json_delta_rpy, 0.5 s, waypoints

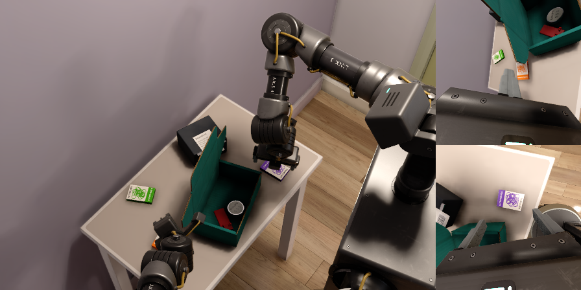R 396 -266 104, 13 -27 -96, -97 -22 -7, 100. L 549 80 185, 44 -58 -69, -70 26 -67, 0. Base. Camera 125 661 1558, 25 -51 -82, -90 -43 -1

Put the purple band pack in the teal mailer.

{"right": {"position": {"x": 8.7, "y": -28.0, "z": -53.3}, "rotation": {"roll": -3.2, "pitch": 2.3, "yaw": -22.4}}, "left": {"position": {"x": -0.6, "y": 0.5, "z": -0.6}, "rotation": {"roll": 0.0, "pitch": 0.1, "yaw": 0.0}}, "base": {"forward": -0.1, "left": 0.0, "turn_left": 0.0}}
